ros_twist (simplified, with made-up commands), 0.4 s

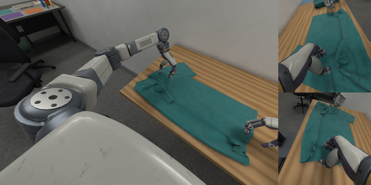R 499 -280 84, -37 0 -93, 30 95 -12, 47, tips 15 16 124, 21 78 125, 4 78 125, -13 78 121, -27 80 109. L 591 221 81, -38 0 -93, -31 94 13, 47, tips 15 -16 124, 21 -78 125, 4 -78 125, -12 -78 121, -28 -80 109. Base. Head 39 54. Camera 107 46 560, 46 37 -81, 63 -78 0

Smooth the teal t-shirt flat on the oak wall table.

right_twist: {linear: {x: -0.046, y: 0.023, z: -0.009}, angular: {x: 0.04, y: -0.37, z: 0.22}}
right_gripper: {position: 0.026}
right_thumb: {thumb_x: 0.000, thumb_y: 0.019, thumb_z: 0.001}
right_index: {index_x: 0.000, index_y: -0.024, index_z: 0.000}
right_middle: {middle_x: 0.000, middle_y: -0.026, middle_z: 0.000}
right_ring: {ring_x: 0.000, ring_y: -0.027, ring_z: 0.000}
right_little: {little_x: 0.001, little_y: -0.029, little_z: -0.001}
left_twist: {linear: {x: -0.071, y: -0.006, z: -0.009}, angular: {x: -0.03, y: -0.38, z: -0.24}}
left_gripper: {position: 0.033}
left_thumb: {thumb_x: 0.001, thumb_y: -0.020, thumb_z: -0.001}
left_index: {index_x: 0.000, index_y: 0.023, index_z: 0.000}
left_middle: {middle_x: 0.001, middle_y: 0.023, middle_z: -0.001}
left_ring: {ring_x: 0.000, ring_y: 0.021, ring_z: 0.000}
left_little: {little_x: 0.000, little_y: 0.021, little_z: 0.000}
cmd_vel: {linear: {x: 0.000, y: 0.000}, angular: {z: 0.000}}
head: {pan: 0.00, tilt: 0.00}
